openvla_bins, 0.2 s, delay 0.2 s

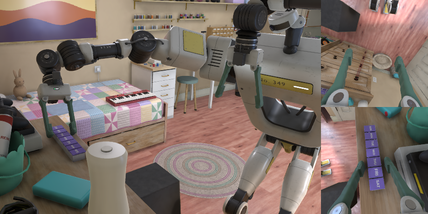R -319 78 913, 27 92 -27, -79 5 -61, 58. L 249 -26 904, -4 93 36, 76 26 -59, 124. Camera 443, 4 -93 -36

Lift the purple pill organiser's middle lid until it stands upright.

128 129 128 130 128 128 37 128 128 128 128 128 128 255
